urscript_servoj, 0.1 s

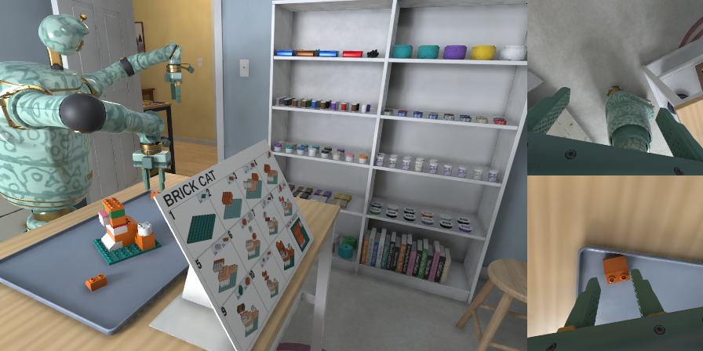R joints 111 51 -112 125 -120 89 -28, 421 -212 47, 0 -1 -100, 97 -25 0, 40. L joints 139 61 -106 100 157 -130 98, 479 352 274, -1 1 -100, 23 -97 -1, 110. Torso joints 235. Base. Camera 568 -1284 462, 20 92 -34, 98 -20 2
servoj([1.9436, 0.8900, -1.9566, 2.1808, -2.1012, 1.5570, -0.4944]) # right
rq_move(163) # right
servoj([2.4224, 1.0664, -1.8537, 1.7367, 2.7341, -2.2684, 1.7153]) # left
rq_move(0) # left
set_torso([0.235])
set_base([0.000, 0.000, 0.0000])

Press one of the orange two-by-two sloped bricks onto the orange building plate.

servoj([1.9347, 0.8915, -1.9534, 2.1843, -2.1091, 1.5417, -0.4878]) # right
set_base([0.000, 0.000, -0.0002])
